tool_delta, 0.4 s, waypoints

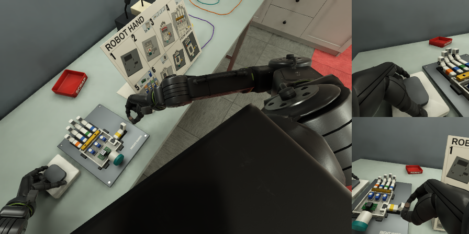R -141 495 255, -40 84 -37, -67 0 74, 10, tips 13 24 104, 13 55 105, 5 38 53, -9 36 47, -18 35 43. L -399 589 91, 31 81 49, 84 0 -53, 52, tips 13 5 105, 13 -83 105, 5 -36 62, -9 -34 55, -18 -33 50. Base. Camera 619, 0 89 46, 100 0 0

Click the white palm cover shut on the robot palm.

R500500500500500500490t501511497i501489497m500500500r500500500l501499501 L500500500500500500477t500489501i500512501m500499499r500500499l500500500
